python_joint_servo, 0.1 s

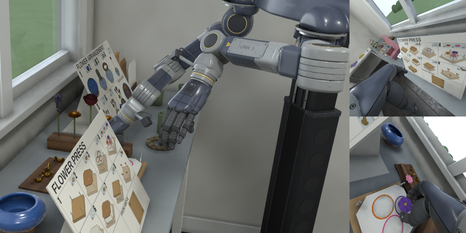R joints 32 47 -88 84 13 -70 57, 542 -102 54, 0 -11 -99, 100 1 0, 26, tips 15 18 124, 15 75 125, 6 43 71, -10 41 64, -21 40 58. L joints 50 97 -93 120 58 -92 104, 450 211 266, 1 -1 -100, -84 -54 0, 96, tips 15 12 123, 21 -106 124, 4 -106 125, -13 -107 122, -28 -104 102. Torso joints 647. Base. Camera 879 1170 730, -37 -85 -37, -93 36 9
right.servo_j([0.561, 0.827, -1.542, 1.470, 0.236, -1.222, 0.992])
right.gripper.move(0.026)
right.move_thumb(0.015, 0.018, 0.124)
right.move_index(0.015, 0.075, 0.125)
right.move_middle(0.006, 0.043, 0.071)
right.move_ring(-0.010, 0.041, 0.064)
right.move_little(-0.021, 0.040, 0.058)
left.servo_j([0.873, 1.694, -1.617, 2.093, 1.018, -1.605, 1.810])
left.gripper.move(0.096)
left.move_thumb(0.015, 0.012, 0.123)
left.move_index(0.021, -0.106, 0.124)
left.move_middle(0.004, -0.106, 0.125)
left.move_ring(-0.013, -0.107, 0.122)
left.move_little(-0.028, -0.104, 0.102)
torso.move(0.647)
base.move(0.000, 0.000, 0.000)

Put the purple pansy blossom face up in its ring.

right.servo_j([0.565, 0.820, -1.557, 1.454, 0.226, -1.199, 0.999])
right.gripper.move(0.023)
right.move_thumb(0.016, 0.020, 0.124)
right.move_index(0.016, 0.074, 0.125)
right.move_little(-0.021, 0.039, 0.058)
left.servo_j([0.874, 1.695, -1.615, 2.094, 1.020, -1.606, 1.810])
